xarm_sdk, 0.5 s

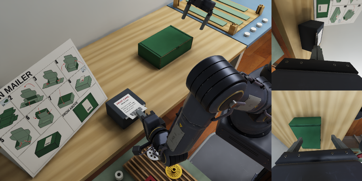R 522 -135 161, 9 37 -92, -100 4 -8, 102. L 366 411 87, 90 -32 -29, 30 -2 95, 0. Base. Camera 9 802 808, 46 -48 -74, -72 -69 0
right.set_servo_cartesian([521.8, -135.2, 161.3, -174.9, 22.1, -90.4])
right.set_gripper_position(788)
left.set_servo_cartesian([365.5, 411.0, 86.8, 106.9, 4.4, 71.9])
left.set_gripper_position(0)
base.move(0.0, 0.0, 0.0)

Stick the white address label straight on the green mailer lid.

right.set_servo_cartesian([522.3, -135.0, 161.1, -175.0, 22.0, -90.5])
right.set_gripper_position(414)
left.set_servo_cartesian([370.5, 410.9, 106.1, 107.1, 4.5, 72.0])
base.move(-0.1, -0.1, 0.0)
